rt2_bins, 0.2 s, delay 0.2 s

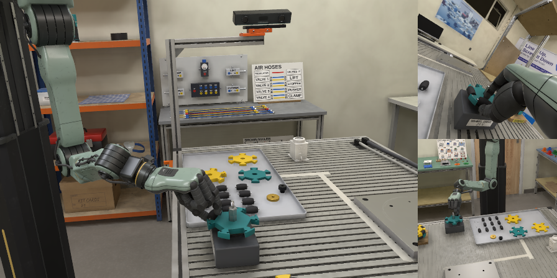R 569 -251 99, 54 2 -84, 82 -20 53, 7, tips 20 38 149, 21 74 150, 8 54 75, -13 52 67. Base. Camera 687 -980 517, -15 94 -30, 99 14 -4

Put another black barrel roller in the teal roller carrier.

0 128 128 128 129 128 128 255 128 128 128 128 128 128 128 128 128 128 128 128 128 128 128
